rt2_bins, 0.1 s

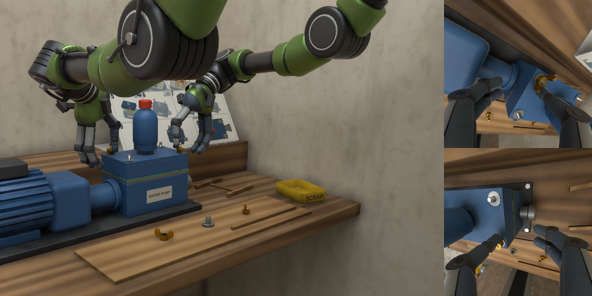R 651 -108 153, -3 31 -95, 8 -95 -31, 53, tips 0 -37 146, 12 33 146, -12 33 146. L 678 106 152, 12 -28 -95, 40 -87 31, 53, tips 0 37 146, 12 -33 146, -12 -33 147. Base. Camera -200 574 375, 71 -67 -21, -68 -73 3

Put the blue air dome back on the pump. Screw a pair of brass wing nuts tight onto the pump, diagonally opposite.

0 130 132 128 128 128 128 169 128 123 129 128 128 128 128 128 128 127 124 128 128 128 128 170 128 133 129 128 128 128 128 129 128 128 128 128
